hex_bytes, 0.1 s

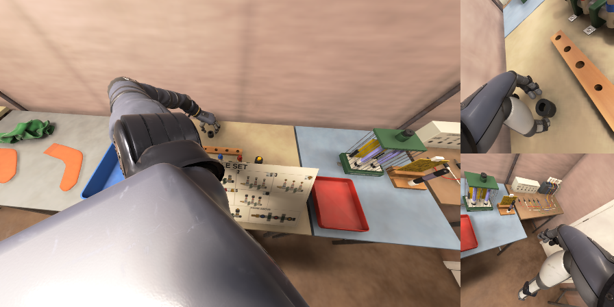R 550 197 -130, 0 100 0, 83 0 55, 96, tips 15 -12 123, 21 106 124, 4 106 125, -13 107 122, -28 104 102. L -117 691 584, 0 100 0, -100 0 3, 47, tips 15 -16 124, 23 -78 126, 6 -77 125, -10 -40 66, -22 -39 60. Base. Head 57 58. Camera 734, 0 85 53, 100 0 0

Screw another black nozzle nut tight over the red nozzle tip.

8008008008008008000008008008008008008008008008008008008008008008008057FC837800800800829800800800800800800800800800800800800800800800800800800800800
